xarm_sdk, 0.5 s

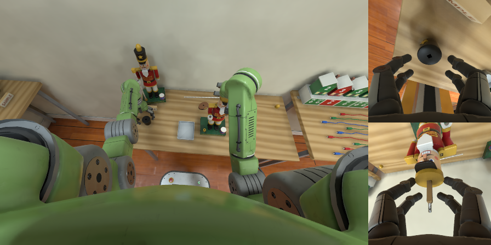R 501 -162 376, 55 -10 -83, 18 98 0, 55, tips 18 -35 147, 18 36 147, -18 24 145, -18 -24 145. L 485 293 72, -22 -11 -97, 45 -89 0, 73, tips 18 44 147, 18 -45 147, -18 -44 147, -18 44 146. Base. Camera 94 5 885, 43 3 -90, 8 -100 0
right.set_servo_cartesian([501.2, -162.3, 375.6, 179.8, 34.3, 169.2])
right.set_gripper_position(371)
right.move_thumb(18.2, -35.1, 146.9)
right.move_index(18.4, 36.0, 146.9)
right.move_middle(-18.4, 23.9, 145.4)
right.move_ring(-18.4, -24.5, 145.5)
left.set_servo_cartesian([484.5, 293.4, 71.8, 179.9, 14.2, 26.5])
left.set_gripper_position(491)
left.move_thumb(18.3, 44.1, 146.9)
left.move_index(18.4, -44.7, 146.9)
left.move_middle(-18.4, -44.2, 146.8)
left.move_ring(-18.4, 44.1, 146.4)
base.move(0.0, 0.0, 0.0)

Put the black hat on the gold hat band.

right.set_servo_cartesian([501.2, -162.1, 376.4, 179.7, 34.3, 169.2])
right.set_gripper_position(467)
right.move_thumb(18.2, -42.3, 146.9)
right.move_index(18.4, 43.1, 146.9)
right.move_middle(-18.4, 40.6, 146.5)
right.move_ring(-18.4, -40.2, 146.5)
left.set_servo_cartesian([478.3, 290.9, 44.1, 180.2, 13.7, 26.6])
left.set_gripper_position(343)
left.move_thumb(18.3, 34.1, 146.9)
left.move_index(18.4, -34.3, 146.9)
left.move_middle(-18.4, -34.7, 146.8)
left.move_ring(-18.4, 34.5, 146.4)
